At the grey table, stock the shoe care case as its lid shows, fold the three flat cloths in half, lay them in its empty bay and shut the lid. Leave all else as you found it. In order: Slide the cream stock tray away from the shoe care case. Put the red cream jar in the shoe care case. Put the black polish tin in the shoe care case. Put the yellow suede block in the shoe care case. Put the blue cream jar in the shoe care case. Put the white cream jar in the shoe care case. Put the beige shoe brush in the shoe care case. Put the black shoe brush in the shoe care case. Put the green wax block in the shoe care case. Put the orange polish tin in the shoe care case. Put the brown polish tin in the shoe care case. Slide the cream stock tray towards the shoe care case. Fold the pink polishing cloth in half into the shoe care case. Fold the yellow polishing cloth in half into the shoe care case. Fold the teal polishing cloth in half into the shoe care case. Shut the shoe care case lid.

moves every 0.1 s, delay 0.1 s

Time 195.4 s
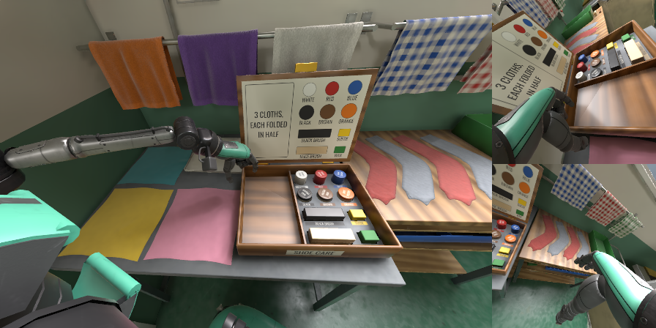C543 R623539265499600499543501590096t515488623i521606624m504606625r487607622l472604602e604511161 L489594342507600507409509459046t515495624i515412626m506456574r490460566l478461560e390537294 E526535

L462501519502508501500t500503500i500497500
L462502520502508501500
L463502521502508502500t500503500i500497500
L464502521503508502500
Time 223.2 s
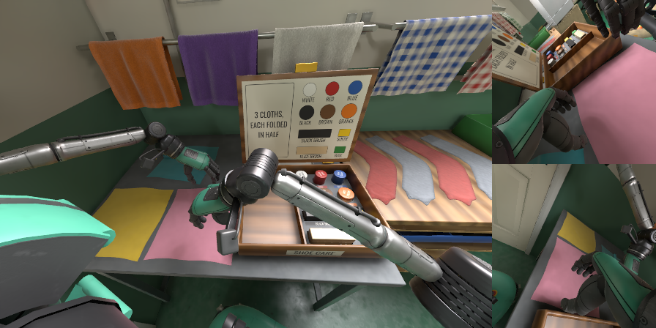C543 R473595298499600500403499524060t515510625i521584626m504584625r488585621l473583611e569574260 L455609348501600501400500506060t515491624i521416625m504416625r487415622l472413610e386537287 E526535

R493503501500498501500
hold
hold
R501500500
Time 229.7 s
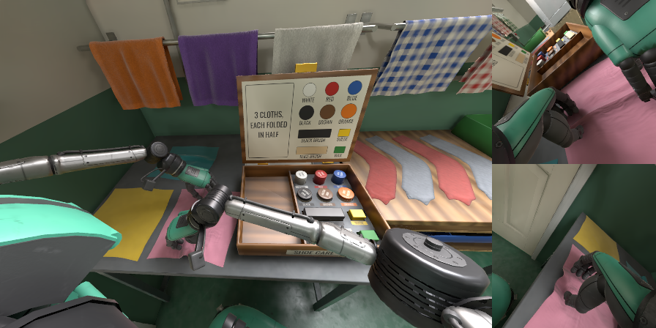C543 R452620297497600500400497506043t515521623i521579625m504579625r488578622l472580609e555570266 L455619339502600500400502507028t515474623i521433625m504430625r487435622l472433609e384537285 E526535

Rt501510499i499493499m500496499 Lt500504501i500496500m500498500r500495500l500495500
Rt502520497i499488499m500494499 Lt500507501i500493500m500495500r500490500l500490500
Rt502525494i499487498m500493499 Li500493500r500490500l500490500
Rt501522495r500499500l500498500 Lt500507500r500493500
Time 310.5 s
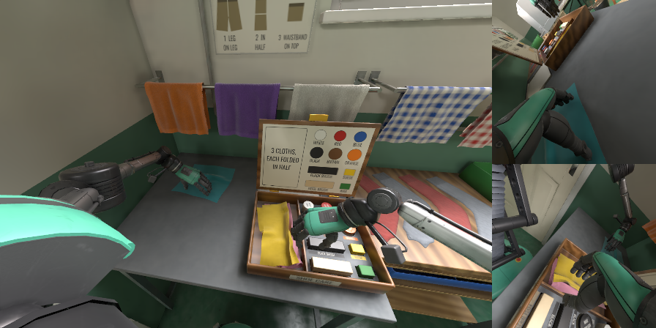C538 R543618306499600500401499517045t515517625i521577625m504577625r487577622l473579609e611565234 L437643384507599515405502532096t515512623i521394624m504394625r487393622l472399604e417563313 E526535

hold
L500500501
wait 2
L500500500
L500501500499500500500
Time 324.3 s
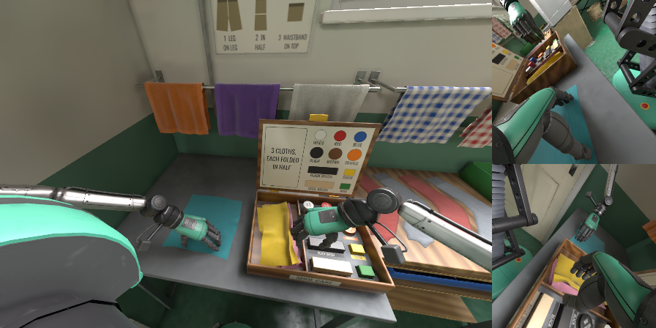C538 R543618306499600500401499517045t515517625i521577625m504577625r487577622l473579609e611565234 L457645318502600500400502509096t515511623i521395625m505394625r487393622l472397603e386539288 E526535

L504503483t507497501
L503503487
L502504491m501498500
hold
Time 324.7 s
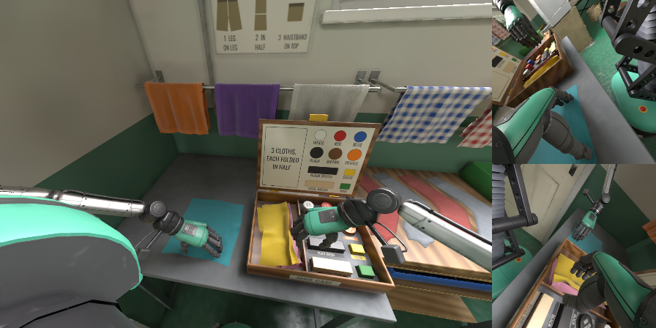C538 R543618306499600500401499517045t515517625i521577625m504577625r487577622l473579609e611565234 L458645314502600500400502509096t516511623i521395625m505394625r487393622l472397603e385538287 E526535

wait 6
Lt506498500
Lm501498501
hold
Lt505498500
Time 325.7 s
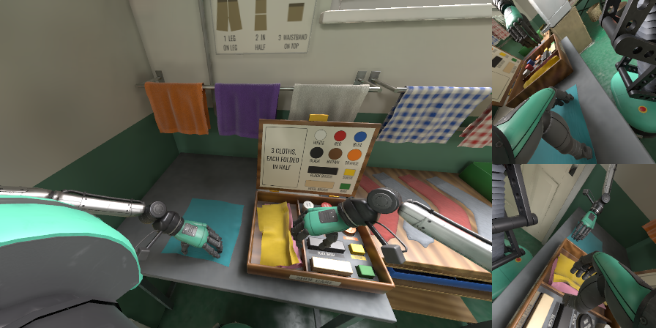C538 R543618306499600500401499517045t515517625i521577625m504577625r487577622l473579609e611565234 L458645314502600499400502510096t517511623i521395625m504394626r487393622l472397603e385538287 E526535

Lt503498500m501498500
Lt502498500
hold
L500504496499500500500
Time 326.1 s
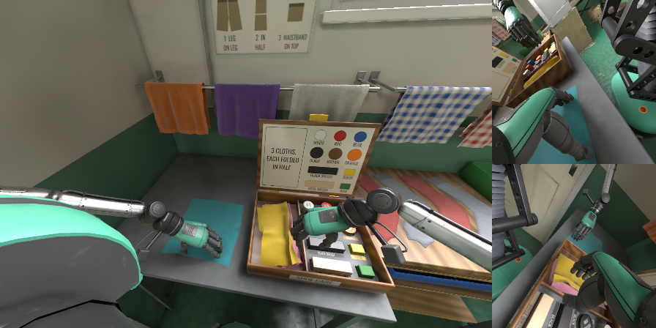C538 R543618306499600500401499517045t515517625i521577625m504577625r487577622l473579609e611565234 L458645314502600499400502509096t517511622i521395625m504394626r487393622l472397603e385538287 E526535

hold
L501504497
hold
Lm502498499
hold
Lt502498500
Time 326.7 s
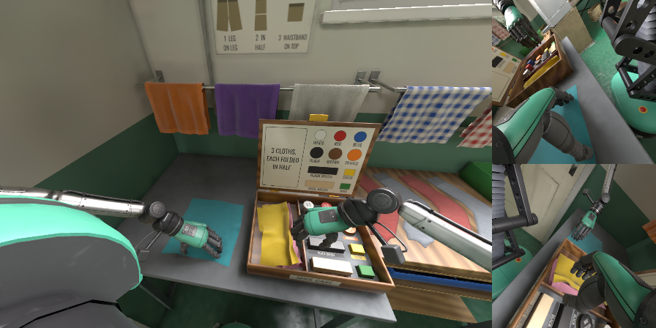C538 R543618306499600500401499517045t515517625i521577625m504577625r487577622l473579609e611565234 L458645314502600500400502509096t517511622i521395625m504394626r487393622l472397603e385538287 E526535

hold
hold
hold
hold
hold
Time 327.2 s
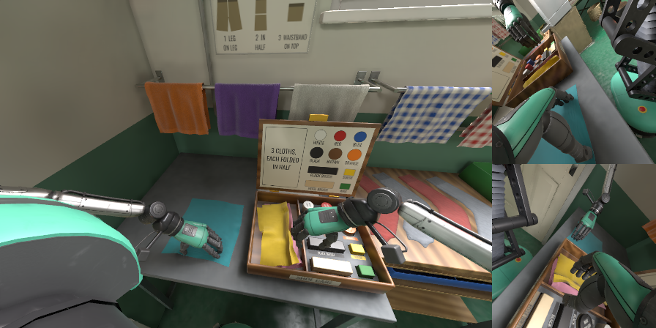C538 R543618306499600500401499517045t515517625i521577625m504577625r487577622l473579609e611565234 L458645314502600499400502509096t517511622i521395625m504393625r487393622l472397603e385538287 E526535

Lt501497501m501499501
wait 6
Lm502499500
hold
hold
hold
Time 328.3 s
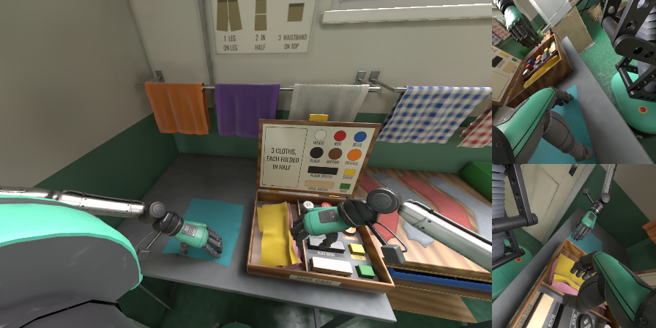C538 R543618306499600500401499517045t515517625i521577625m504577625r487577622l473579609e611565234 L458645314502600499400502509096t516511622i521395625m504393625r487393622l472397603e385538287 E526535

hold
Lt501497501
hold
Lt500497501
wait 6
Lt500497500
Lm502498500
hold
hold
hold
Lm502499500
hold
hold
hold
hold
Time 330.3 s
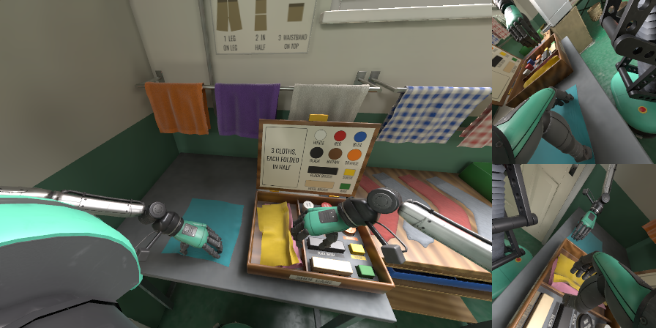C538 R543618306499600500401499517045t515517625i521577625m504577625r487577622l473579609e611565234 L458645314502600499400502509096t516511622i521395625m504393625r487393622l472397603e385538287 E526535

hold
Lm502500500
hold
hold
hold
Lt499497501
hold
Lm502500501
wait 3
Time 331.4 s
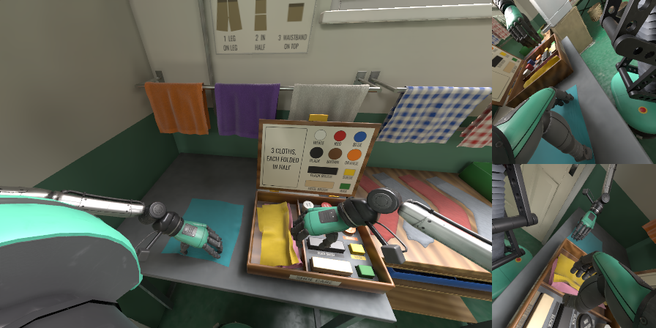C538 R543618306499600500401499517045t515517625i521577625m504577625r487577622l473579609e611565234 L458645314502600499400502509096t516511622i521395625m504394625r487393622l472397603e385538287 E526535

hold
hold
hold
hold
hold
hold
Lm502499500
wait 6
L502504496
L504503494499500500500
L507503492m502499500
L509503490499500500500
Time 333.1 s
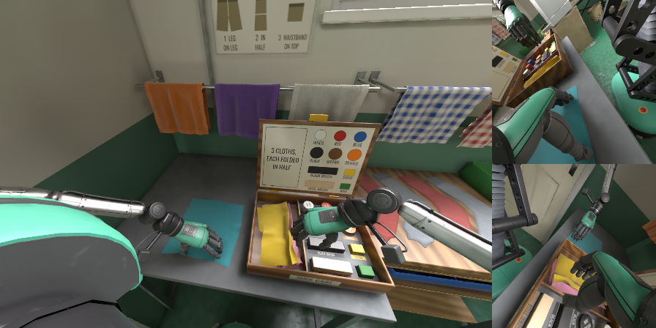C538 R543618306499600500401499517045t515517625i521577625m504577625r487577622l473579609e611565234 L459645313502600499400502508096t515511622i521395625m504395625r487393622l472397603e386537287 E526535

L509503489499500500500t500497500
L509503490499499500500t501497500m502496499
L510503490t502498501m502495500
L509503490t503497501m502494499
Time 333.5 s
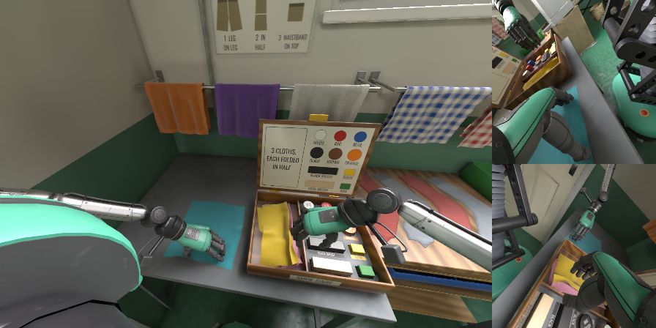C538 R543618306499600500401499517045t515517625i521577625m504577625r487577622l473579609e611565234 L462645310502600499400503507096t513510622i521395625m504397625r487393622l472397603e386538287 E526535

L508502491499499500500t504496502
L506503492t505496501m502493500
Lt505497501m501495500
Lt506496501m500498500
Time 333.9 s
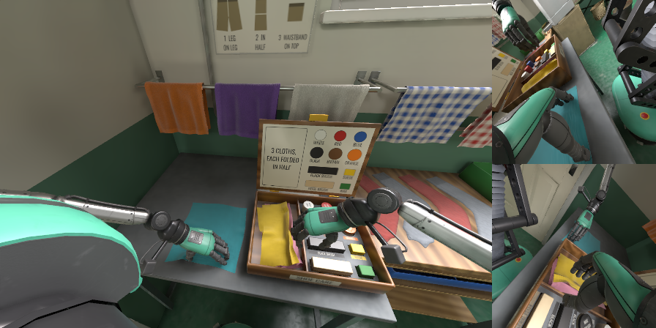C538 R543618306499600500401499517045t515517625i521577625m504577625r487577622l473579609e611565234 L464645308502600499400502505096t512512622i521395625m506392625r487393622l472397603e386539288 E526535

Lt506497501m500498500
Lm499499500
Lt507498501
hold
Lm499499500
hold
Lm499499500
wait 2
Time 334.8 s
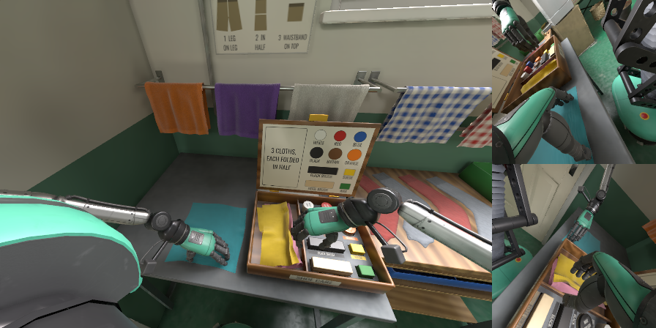C538 R543618306499600500401499517045t515517625i521577625m504577625r487577622l473579609e611565234 L465645308502600499400502506096t514511622i521395625m504393625r487393622l472397603e386539288 E526535

hold
Lm499500500
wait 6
Lm499501501
hold
hold
Lt505497500
Lt504497500
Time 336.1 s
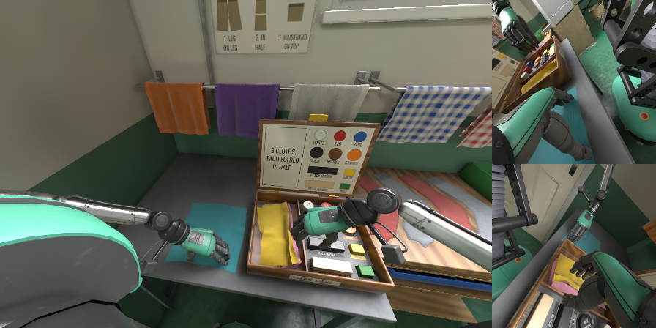C538 R543618306499600500401499517045t515517625i521577625m504577625r487577622l473579609e611565234 L465645308502600499400502506096t515511622i521395625m504393625r487393622l472397603e386539288 E526535

hold
Lm499501500
hold
hold
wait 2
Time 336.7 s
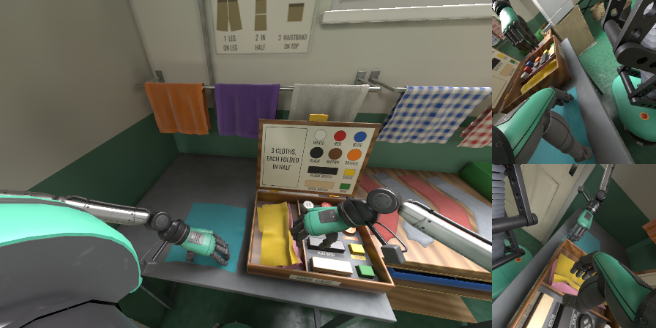C538 R543618306499600500401499517045t515517625i521577625m504577625r487577622l473579609e611565234 L465645308502600499400502506096t515510622i521395625m504393625r487393622l472397603e386539288 E526535

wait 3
R497498499t500499500m500501500l500501500 L501500499
R493495498t500498500i500501500r500501500 L501496499
R488493497l500501500 L501492500m500502501
R484492496i500502500m500501500r500502500l500502500 L500488501t499499502i500502501m501503500r500504500l500501500
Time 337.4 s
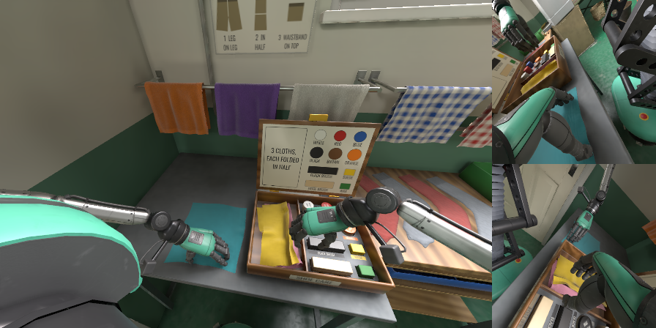C538 R541617305499600500401499517046t515516625i521577625m504577625r487578622l473580609e611565234 L465644307502600499400502506096t518508622i521395625m503394625r487393622l472397603e386539288 E526535

R481493497m500501500 L500487502t497503501i500499500m501500500r500501500l500499499
R480494498t500498500i500502500m500502500r500502500l500502500 L500489504500501500500t497500502i500502501m501502500r500503500l500501500
R478496499 L501491507500502500500t498500500i500501500l499498499
R477498500t500498500i500502500m500502500r500502500l500502500 L501492511500502500500t499497501i500503501m500502500l499499500
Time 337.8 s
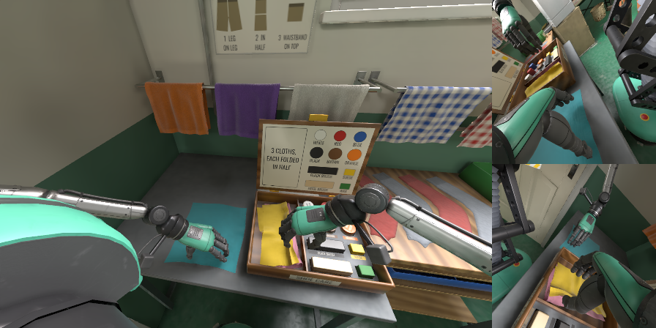C538 R533614304499600500401499517049t515515625i521579625m504579625r487580622l472582610e609565237 L465639309502600499400502507096t516510624i521397625m504396626r487396622l473400605e385535287 E526535

R474500500500501500500 L501492517500502500500t499495501m500500499r500503500
R471501501500502500500t501498500i500502500m500502500r500502500l500502500 L501493521500502500500t500488502i500504501m500502500r500505500l500501501
R468502502 L501493524500503500500t500497500i500504500m500504500r500503500
R466503502501502501500t500498500i500502500m500502500r500502500l500501500 L501493526t500497500i500501500m500502500r500504500l500503502
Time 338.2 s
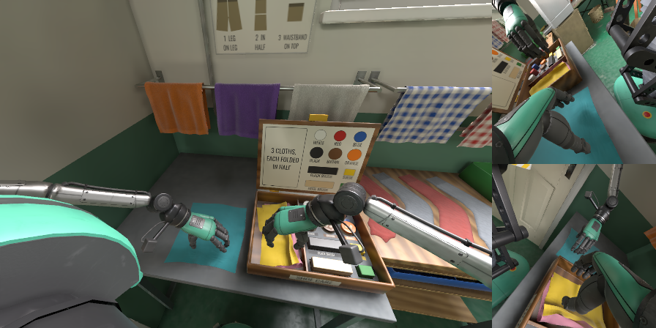C538 R521614304499600499402499518053t515513625i521581625m504581625r487582622l472584610e605566243 L465636316502600499400502510087t515501625i521401626m504398625r487400622l472400605e385536287 E526535

R464505503501502501500e483503518 L500495527500502500500t500491501i500504501m500504500l500502501
R463505503500502500500t500498500i500502500m500502500r500502500l500502500 L501495527501502500500t500498500i500502500m500504500r500504500l500503501
R463505504500502500500 L502496526501503500500t500500499m500505500r500504500
R463506504501502501500t500498500i500502500m500502500r500502500 L502497525500503500500t500503499m500505500r500504500l500502501
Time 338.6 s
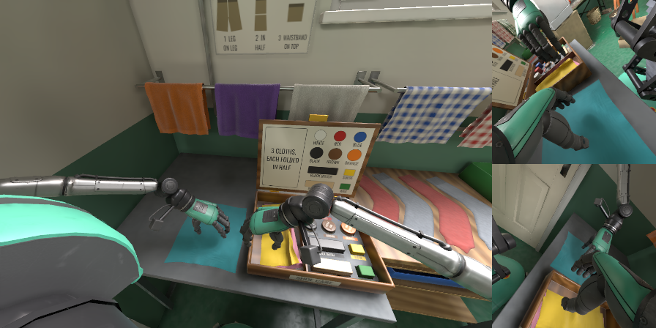C538 R506617306499600500402499521057t515511625i521583625m504583625r487583622l472586610e598568251 L466634328502600499401502513078t515497626i521405626m504403625r487404622l472404607e387541290 E526535

R464507505 L502498522500502500500t500500499i500501499m500505500r500504500l500502501
R465507505501501500500 L502499519t500498500i500502500m500504500r500503500l500503501
R465507506 L503500517500501500500i500503500m500503500
R464508506500501500500 L503500515t500497500i500504500m500503500r500502500l500502501
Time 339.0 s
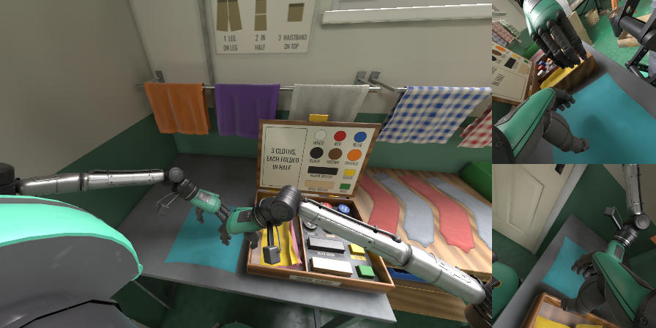C538 R491620308499600500403499523060t515510625i521584625m504584625r487585622l472586610e587571258 L466633337502600499401502516076t515498625i521406626m504408625r487408622l472407608e389546293 E526535

R464510506 L503501514t500498500
R464512506 L502502514t500497500i500503500m500502500r500503500l500502501
R465513506 L502502514t500499500i500499500
R466514506501500501500 L502502513t500492500i500503500m500503500r500502500l500502501
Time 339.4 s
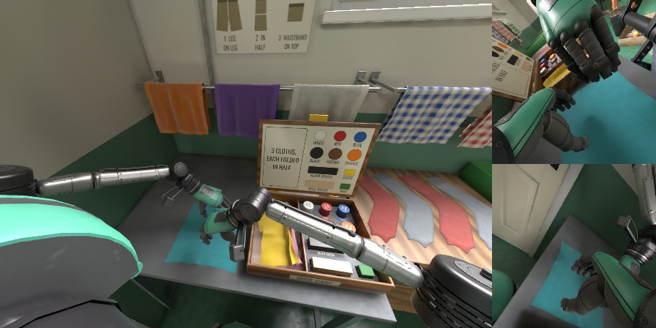C538 R475624311499600500403499524060t515510625i521584625m504584625r487585622l472586610e573573264 L468634343502600498401502516070t515495625i521410626m504411625r487411622l472409609e392550296 E526535

R469514506e471502507 L502503512t500498500m500502500
R473515505 L502504512t500495500r500502500l500502500
R479515504 L503504511t500501500i501500500m500501500
R483515504 L502505511r500503500l500501500
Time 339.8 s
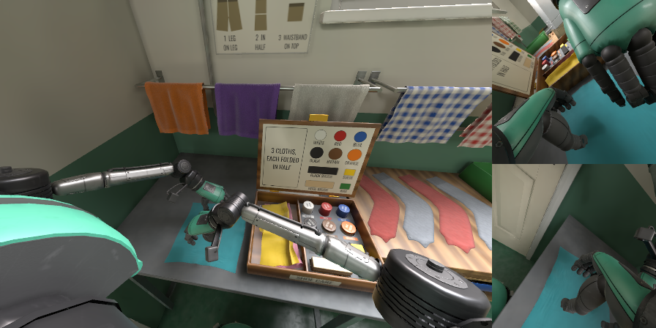C538 R462630313498600500403498523060t515510625i521584625m504584625r487585622l472586610e560574267 L468635348502600499401502516063t515491625i521412626m504413625r488412622l472412609e395554298 E526535

R486516503 L502506510t500493500i500504500m500503500
R488516502 L502507509t500499500i500501500l500501500
R492513502 L501506506t500499500m500501500
R496509501 L501504504t500503500i500501500
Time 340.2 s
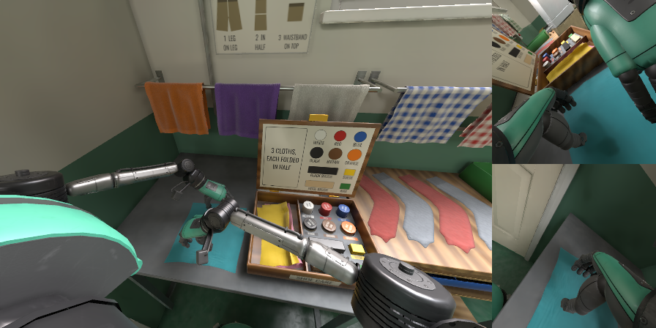C538 R457637314498600500403498523060t515510625i521584625m504584625r487585622l472586610e552577266 L469638352502600498401502516058t515488625i521414626m504416625r488415622l472413609e398558300 E526535

R498505500 L501502502i500502500
hold
hold
hold
hold
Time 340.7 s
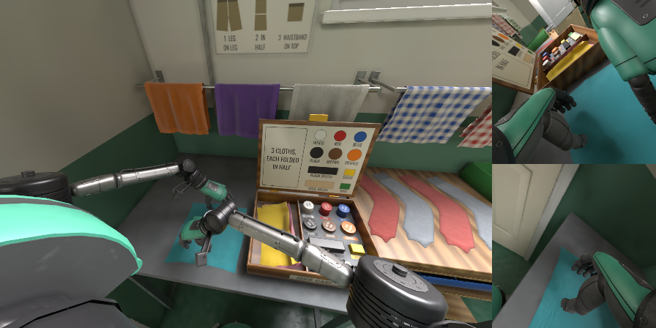C538 R456639315498600501403498524060t515510625i521584625m504584625r487585622l472586610e550577266 L469639353502600499401502516060t515490625i521415626m504415625r488415622l472413609e399559301 E526535

R500501500 L499501500
R501503499 L499503501501500500500
R501506499 L499505501m500501500
R501507499 L499506501
R500508499 L499507501
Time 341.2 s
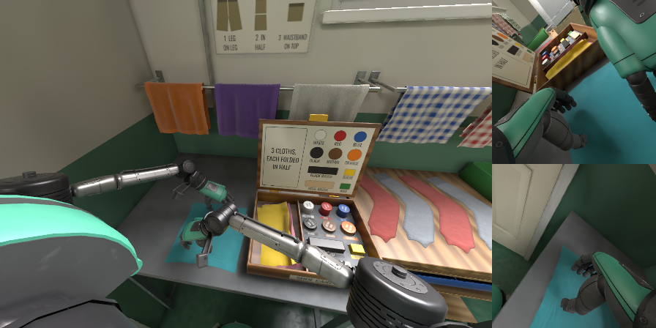C538 R456641314498600501403498524060t515510625i521584625m504584625r487585622l472586610e550578265 L469640354502600500401502516060t515490625i521415626m504415625r488415622l472413609e399559301 E526535

R500508499 L499506501
R500506499 L499505501
R500504499 L499504501
hold
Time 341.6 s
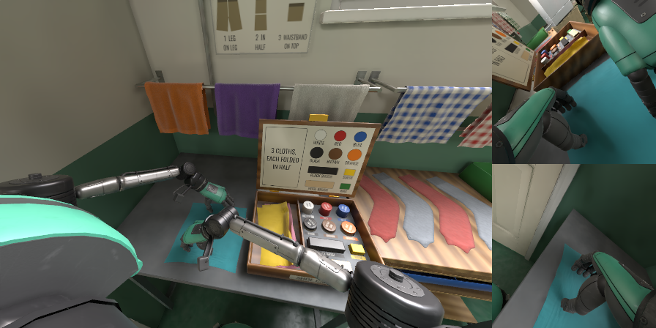C538 R456644314498600500403498524060t515510625i521584625m504584625r487585622l472586610e549579264 L468643354502600500401502516060t515490625i521415626m504416625r488415622l472413609e400561301 E526535

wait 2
R501500500 L500500500
R501502500 L500502500
R500503500 L500503499
R500503500 L500503499
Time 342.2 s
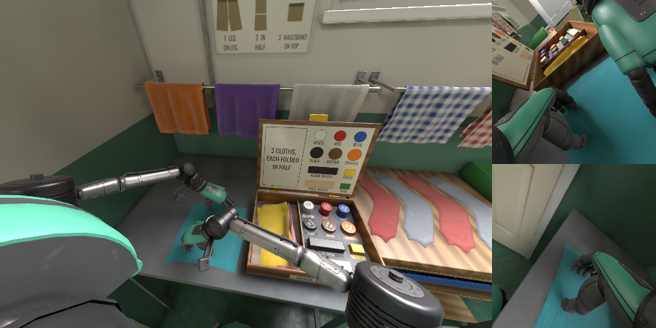C538 R456645314498600501403498524060t515510625i521584625m504584625r487585622l472586610e549580264 L468644354502600500401502516060t515490625i521415626m504416625r488415622l472413609e401561301 E526535

R500503500 L500503500
R500503500 L500503500
R500504500 L500503500500500500500
hold
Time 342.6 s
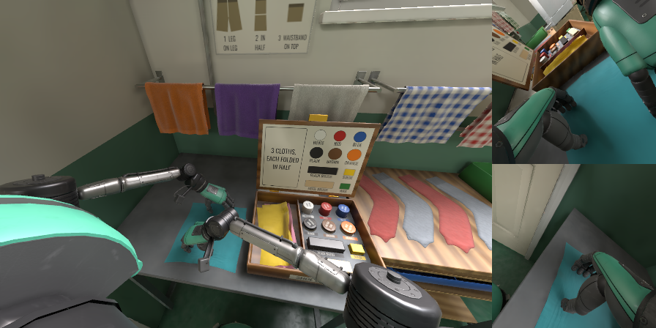C538 R456646314498600501403498523060t515510625i521584625m504584625r487585622l472586610e549580264 L468644355502600500401502516060t515491625i521415626m504416625r488415622l472413609e401562301 E526535

Rt501500500 Lt500500499
hold
R501503500500500500500
hold
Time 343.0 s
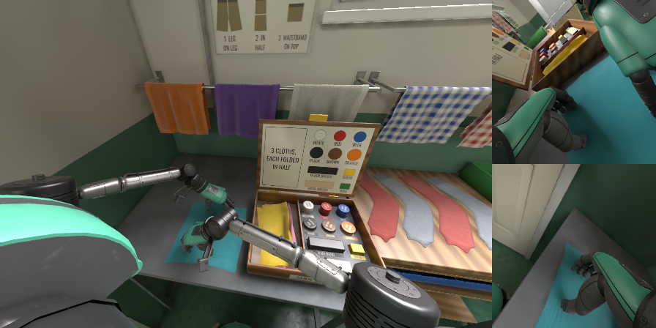C538 R456646314499600501403499523060t515509624i521584625m504584625r487585622l472586610e548580264 L468644355501600500401501516060t515491624i521415626m504416625r488415622l472413609e401562301 E526535

hold
Rt501502500i500498500m500498500r500498500l500498500 Lt500498501i500502500m500502500r500503500l500502500
Rt501509500i500496500r500494500l500495500 Lt500493501r500506500l500506500
Rt502520498i499490499m500495499 L500503500t501482499i500507499m500504499
R500503500t502528496i499487499m500493499r500495500l500496500 Lt502473496i500512499m500506499
Rt502528495i500488498m500493499r500496500l500497500 Lt501476496i500510499r500502500l500502500
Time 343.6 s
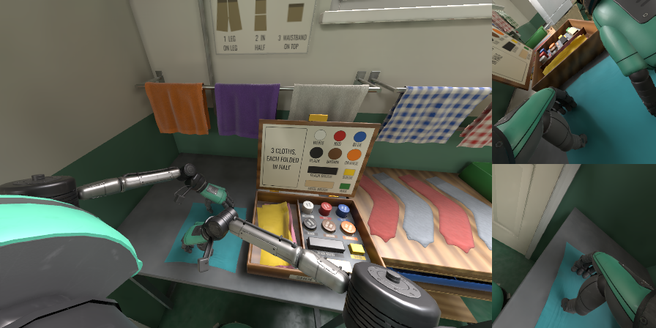C538 R456646314499600501403499523055t515511624i521580625m504582625r487580622l472582610e548580265 L468644355501600500401501516056t515489624i521418626m504418625r488420622l472418609e401562301 E526535

Ri500491499m500492500r500494500l500494500 L501502499t500503500i500498500m500500501r500499500l500499500
Rt500505499m500493500r500491500l500491500 Lt499515502
Rt499478504i500509501m500505501r500504500l500503500 L500501500t499516503i500492501
R500500500i501512501l500507500 L500500500t499513501i500497500m499498500
